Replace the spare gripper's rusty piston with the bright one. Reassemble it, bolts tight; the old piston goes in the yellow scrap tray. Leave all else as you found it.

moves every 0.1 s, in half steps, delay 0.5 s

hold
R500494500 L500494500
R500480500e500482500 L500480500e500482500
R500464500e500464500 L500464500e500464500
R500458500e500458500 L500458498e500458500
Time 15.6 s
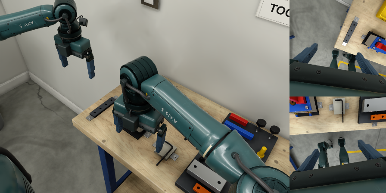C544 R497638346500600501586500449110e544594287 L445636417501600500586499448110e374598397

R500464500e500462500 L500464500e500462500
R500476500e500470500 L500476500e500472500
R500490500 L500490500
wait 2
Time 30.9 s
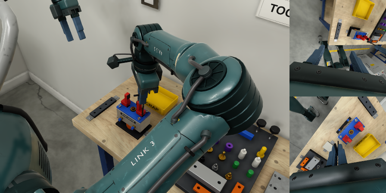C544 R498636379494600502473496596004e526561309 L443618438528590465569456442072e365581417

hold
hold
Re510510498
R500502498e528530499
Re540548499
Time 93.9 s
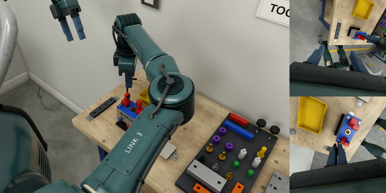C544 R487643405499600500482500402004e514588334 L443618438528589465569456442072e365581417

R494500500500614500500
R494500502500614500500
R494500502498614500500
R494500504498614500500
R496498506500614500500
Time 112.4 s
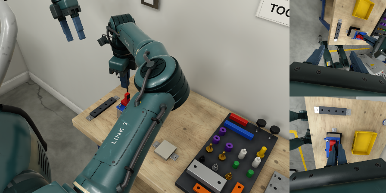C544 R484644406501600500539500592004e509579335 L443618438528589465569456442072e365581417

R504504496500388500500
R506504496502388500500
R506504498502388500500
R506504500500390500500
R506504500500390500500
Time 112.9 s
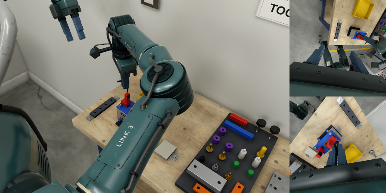C544 R484644404501600500455500590004e511581334 L443618438528589465569456442072e365581417

R506504502500388500500
R506504502500388502500
R506504504500388502500
R504504504500388502500
R504504506500390500500
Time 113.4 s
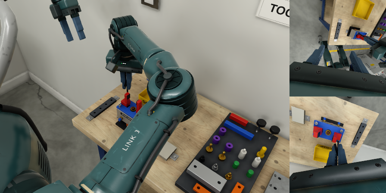C544 R485644403500600501400500507004e514584333 L443618438528589465569456442072e365581417

R502504506500390500500
R500504506500388502500
R500504506500388502500
R498504506500388502500
R496504506500388500500
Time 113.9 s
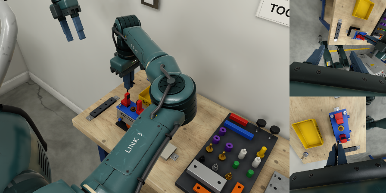C544 R487644404499600500444500417004e515588333 L443618438528589465569456442072e365581417

R496504504500390500500
R496504504500390502500
R494504502498388502500
R494504502500396500500
R496496500500442500500
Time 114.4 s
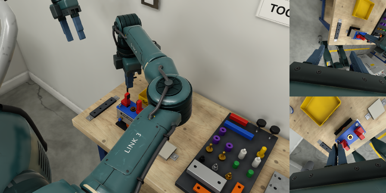C544 R487644406499600499534500406004e513590335 L443618438528589465569456442072e365581417

R500486500500498500500
R502482498500550500500e498482500
R504486498500588500500
R508488498500604500500
R510488496500608500500
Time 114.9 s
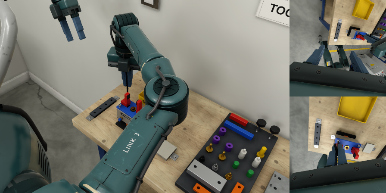C544 R486644407500600499599500485004e512591336 L443618438528589465569456442072e365581417

R514488493500608500500
R516490491500608500500
R520494489500610500500
R521498487500610500500
R521500483500608500500
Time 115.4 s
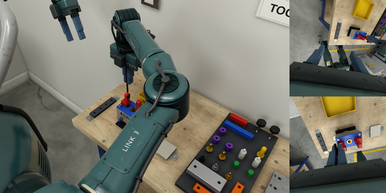C544 R487640406500600499569500427004e512588335 L443618438528589465569456442072e365581417

R523500481500608500500
R523500479500608500500
R521500479500608500500e521482477
R517500479500608500500
R515498477500608500500
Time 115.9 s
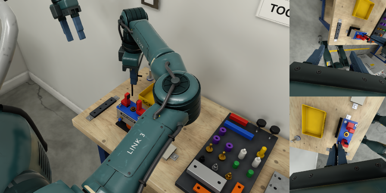C544 R492638403499600500472500404004e516586332 L443618438528589465569456442072e365581417

R515500477498608500500
R513500478498608500500
R509500480500608500500
R507502482500608500500
R507504486500610500500
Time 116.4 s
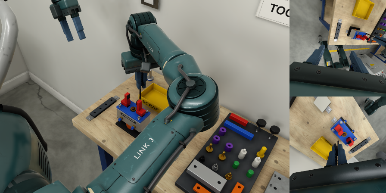C544 R497638398500600501403500475004e522582326 L443618438528589465569456442072e365581417

R502504490500608500500
R500504494498608500500e492480500
R500504500498608500500
R500504504500608500500
R500504504500602500500
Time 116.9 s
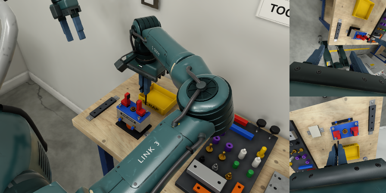C544 R501638392501600501429500570004e526578320 L443618438528589465569456442072e365581417

R500502504500562500500
R502500502500522500500
hold
hold
R500512498500468500500
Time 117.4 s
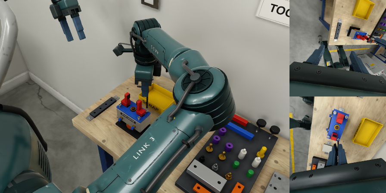C544 R501640391501600500524500597004e525574320 L443618438528589465569456442072e365581417

R500524498500442500500
R500526498500458500500
R500520500
hold
hold
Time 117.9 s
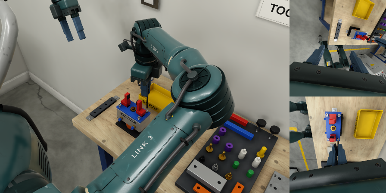C544 R501640392501600500538500592004e524573320 L443618438528589465569456442072e365581417

hold
R500502498500454500500
R500502494500406500500
R502502494500390500500
R504502494500390500500
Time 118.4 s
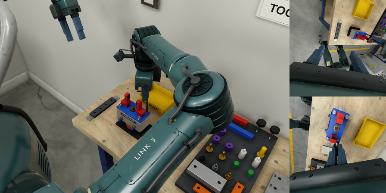C544 R501645391501600500514500599004e525577321 L443618438528589465569456442072e365581417

R504502496500392500500
R506502496500392500500e508510494
R506504498500390500500
R506504498500390500500
R506504500500390502500
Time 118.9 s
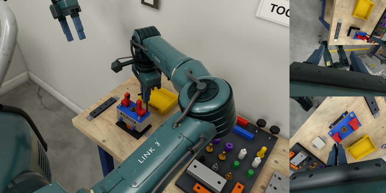C544 R501645391501600500459500591004e527579320 L443618438528589465569456442072e365581417

R506504500500390502500
R506504502500390500500
R504504504500390500500e500508502
R504504504500390502500
R502504504500390502500
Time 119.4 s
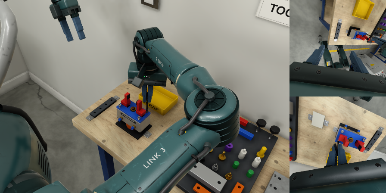C544 R502645390500600501400500501004e529583318 L443618438528589465569456442072e365581417

R502504506500390502500
R500504506500390500500
R498504506500392500500
R498504506498392500500
R496504504498390502500
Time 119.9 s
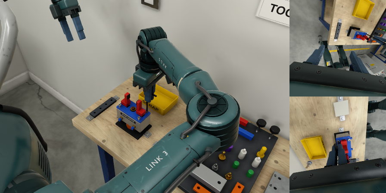C544 R504645390499600501450500413004e530586319 L443618438528589465569456442072e365581417

R496504504500390502500e496504508
R494504502498390502500
R494504502498390500500
R494504500498390500500
R494502498498400500500
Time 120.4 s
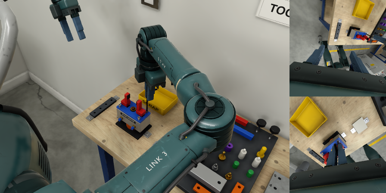C544 R504645392500600500549500413004e529589320 L443618438528589465569456442072e365581417

R496496498498444500500
R500490498498498500500
R504488498500554500500
R506492498500596500500
R506498498500612500500
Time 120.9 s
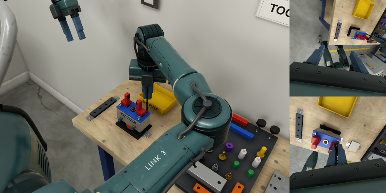C544 R502644393500600500600500499004e528591322 L443618438528589465569456442072e365581417

R504500498500614500500e502488494
R504500496500614500500
R504500494500614500500
R502500494500614500500
R500500494500614500500
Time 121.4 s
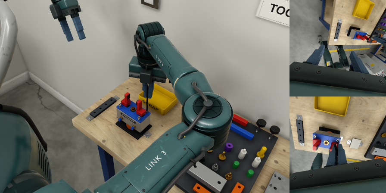C544 R503643393500600499593500464004e528590322 L443618438528589465569456442072e365581417

R500500494500614500500
R498500494500614500500
R496500496500614500500e500482494
R496500496500614500500
R496500496500614498500
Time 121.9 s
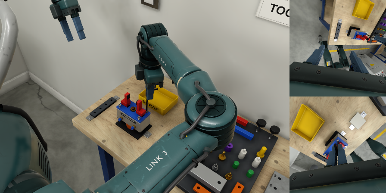C544 R504643392499600500522500403004e529587320 L443618438528589465569456442072e365581417

R494500496498614500500
R492500500500614500500
R494500502500614500500
R494500502500614500500
R494500502500614500500e488478506
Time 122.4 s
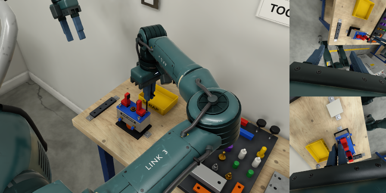C544 R503643390499600501417500444004e530584318 L443618438528589465569456442072e365581417

R496500504500614500500
R496498504500614500500
R496500506498614500500
R498500506498614500500
R500500506500614500500
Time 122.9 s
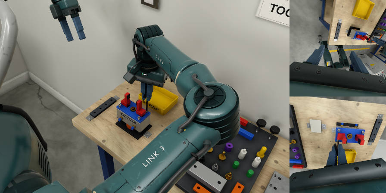C544 R502643390500600501412500547004e529581318 L443618438528589465569456442072e365581417

R502500506500606500500
R502506504500566500500
R500512502500524500500
R500510500
R500504500
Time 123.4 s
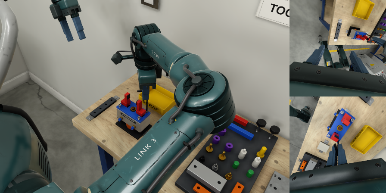C544 R501643391501600500501500600004e525576320 L443618438528589465569456442072e365581417

hold
hold
R500502498500450500500
R498502494500400500500
R500502494500386500500
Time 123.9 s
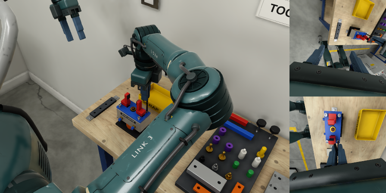C544 R501645392501600500541500591004e524575321 L443618438528589465569456442072e365581417

R502502494500384500500
R502502494500384500500
R504502494500384500500e510512494
R506504496500384502500
R506504496500384502500
R506504498500384500500
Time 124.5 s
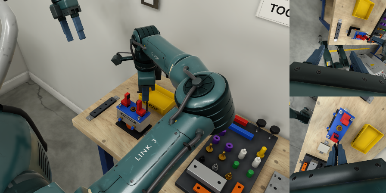C544 R501645391501600500483500599004e526577320 L443618438528589465569456442072e365581417

R506504500500384500500
R506504502500384502500e504512500
R506504502500384502500
R504504504500384500500
R504504504500384500500
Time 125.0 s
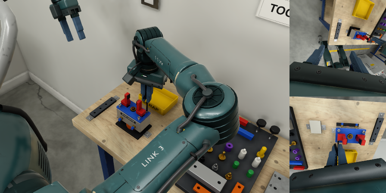C544 R502644390500600501408500540004e529582318 L443618438528589465569456442072e365581417

R502504506500384502500
R500504506500384502500
R498504506500384500500
R498504506500384500500
R496504504498384502500e494504508
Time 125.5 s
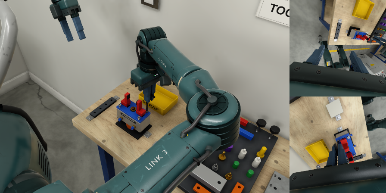C544 R504644390500600501431500428004e530585318 L443618438528589465569456442072e365581417

R496504504498384502500
R494504502498384502500
R494504502498384500500
R492504500498384500500
R494502498498394502500
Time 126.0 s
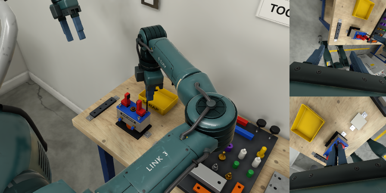C544 R504644392500600500534500406004e530589320 L443618438528589465569456442072e365581417

R496496498498442502500
R500490498498498500500
R502488498498554500500
R504494498500594500500
R506498498500612500500e502486494
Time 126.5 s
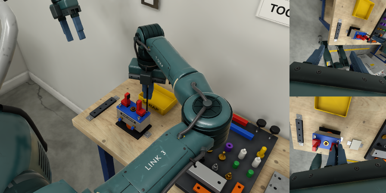C544 R503644393500600500597500477004e528590322 L443618438528589465569456442072e365581417

R506500498500614500500
R504500496500614498500
R502500494500614500500
R502500494500614500500
R502500494500614500500
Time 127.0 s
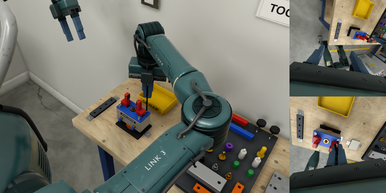C544 R503643393500600499597500475004e528590322 L443618438528589465569456442072e365581417

R500500494500614500500
R498500494500614500500
R498500496500614500500
R496500496500614500500e498480496
R494500496498614500500
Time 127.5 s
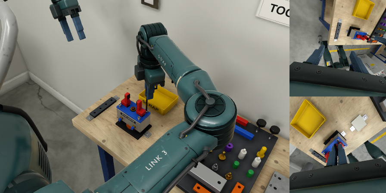C544 R504643391499600500522500403004e529587320 L443618438528589465569456442072e365581417

R494500498498614500500
R494500500500614500500
R494500500500614498500
R494500500500614498500
R494500502500614500500
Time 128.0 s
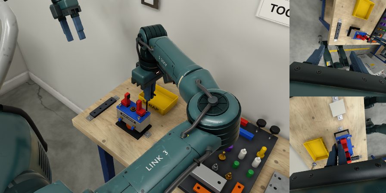C544 R504643390499600501431500427004e530584318 L443618438528589465569456442072e365581417

R496500504500614500500
R498500506500614500500
R496500506500614500500e486478505
R498500506500614500500
R500498506500614500500
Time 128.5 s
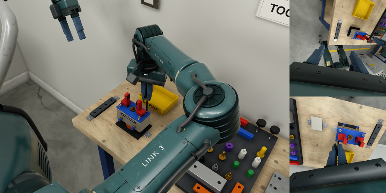C544 R502643390501600501407500537004e528580318 L443618438528589465569456442072e365581417

R500500506500606500500
R500506504500566500500
R500512500500524500500
R500510500
R500504500
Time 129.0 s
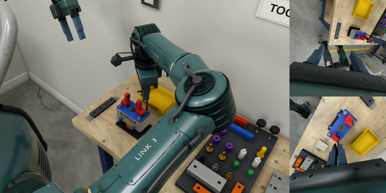C544 R501643391501600500490500600004e525575320 L443618438528589465569456442072e365581417

hold
hold
R500502498500450500500
R500502494500402500500
R500502494500386502500
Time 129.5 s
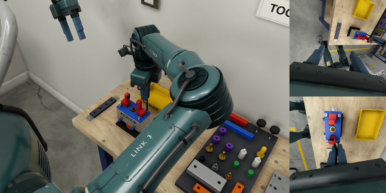C544 R501644392501600500541499591004e523574321 L443618438528589465569456442072e365581417

R502502494500384502500
R502502494500382500500
R504502494500382500500e510512492
R506502496500384500500
R506502496500384500500
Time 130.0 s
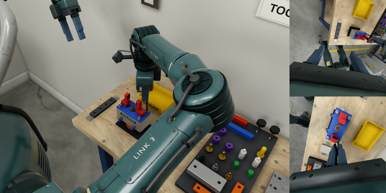C544 R501644391501600500495500600004e525576320 L443618438528589465569456442072e365581417

R506502498500384500500
R506502500500384502500
R506504502500384502500
R504504502500384500500e502510502
R504504504500384500500
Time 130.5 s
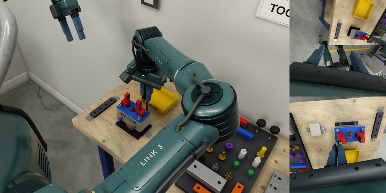C544 R502644390501600501413500550004e528580319 L443618438528589465569456442072e365581417

R504504504500384502500
R502504504500384502500
R500504506500384500500
R498504506498384500500
R498504506498384502500
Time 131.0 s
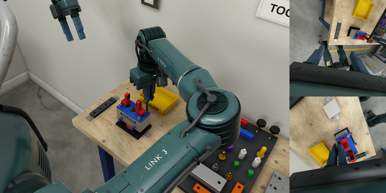C544 R504644390500600501423501436004e530584318 L443618438528589465569456442072e365581417

R496504504498384502500e496506506
R496504504500384502500
R494504502498384502500
R494504502498386500500
R492504500498384500500
